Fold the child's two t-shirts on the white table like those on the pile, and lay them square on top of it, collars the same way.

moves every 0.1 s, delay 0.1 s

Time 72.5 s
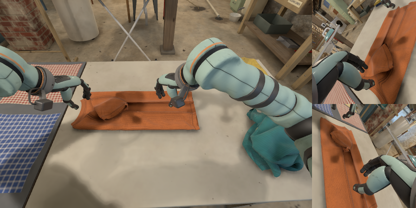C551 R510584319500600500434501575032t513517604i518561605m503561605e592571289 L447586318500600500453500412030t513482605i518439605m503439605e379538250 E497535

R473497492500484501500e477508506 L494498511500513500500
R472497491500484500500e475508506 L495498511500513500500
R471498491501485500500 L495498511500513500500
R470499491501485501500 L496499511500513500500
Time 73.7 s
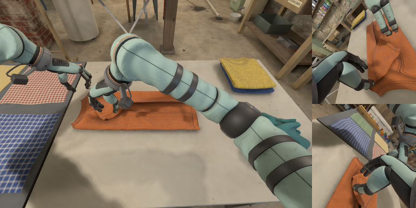C551 R465587310500600500401500513032t513517604i518561605m503561605e552573293 L441588335501600500410501456030t513482605i518439605m503439605e386548261 E497535

R467505496500486500500e471489498 L498505510500512501500
R470506497500487501500e470493495 L499506509500512500500
R472506497501488501500 L498506508501512500500
R474506497501488501500 L498506507501511501500
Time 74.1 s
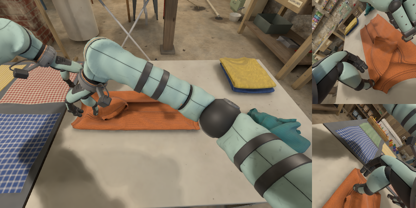C551 R451590309501600500400501492032t513517604i518561605m503561605e539569291 L439591339501600500404501473030t513482605i518439605m503439605e391552267 E497535

R477508497500488501500 L499507506500510501500
R480510498500489501500e475492491 L500508506500510500500
R484513498501491500500e479490493 L500512506500509500500
R487519498501492500500e482491493 L500518505500508501500
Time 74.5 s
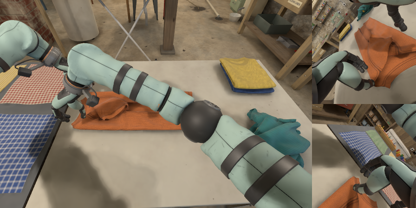C551 R441595308501600500403501475032t513517604i518561605m503561605e528566287 L438596343501600499401501488030t513482605i518439605m503439605e397555273 E497535

R489523498500493501500e484493493 L500521503501506501500
R494515498500496501500 L500513501501503500500
L501503499500501500500
hold
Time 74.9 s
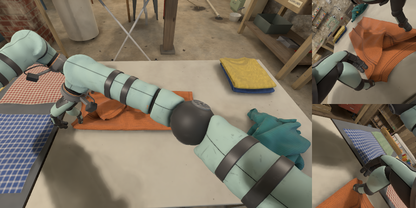C551 R438602308500600500405500469032t513517604i518561605m503561605e524564285 L438602344501600500400501494030t513482605i518439605m503439605e399558274 E497535

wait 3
R502498499
hold
R502498499
R502498499
